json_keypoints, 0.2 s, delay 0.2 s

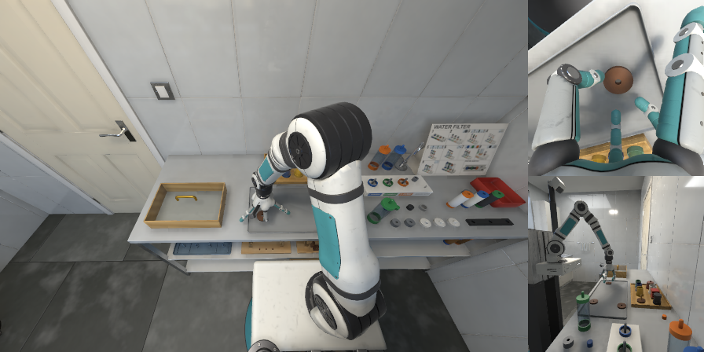R 435 183 51, 0 -1 -100, 99 15 0, 66, tips 0 -41 146, 110 -36 132, 24 33 146, -24 33 146, -113 -37 129. Base. Camera 18 188 820, 64 -1 -77, -1 -100 0
{"arm": {"points": [435.0, 184.2, 170.9, 392.9, 176.8, 50.9, 477.5, 189.7, 50.9], "thumb": [0.0, -40.8, 146.3], "index": [110.3, -35.6, 131.6], "middle": [24.1, 32.7, 146.1], "ring": [-24.2, 33.2, 146.1], "little": [-112.7, -36.8, 129.3]}, "base": [0.0, 0.0, 0.000]}

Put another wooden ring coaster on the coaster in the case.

{"arm": {"points": [429.2, 189.5, 158.7, 386.8, 182.8, 38.8, 471.4, 195.8, 38.7], "thumb": [0.0, -40.3, 146.3], "index": [114.0, -37.0, 127.9], "middle": [24.3, 32.7, 146.0], "ring": [-24.2, 33.3, 146.0], "little": [-112.1, -36.9, 129.3]}, "base": [0.1, 0.0, 0.000]}
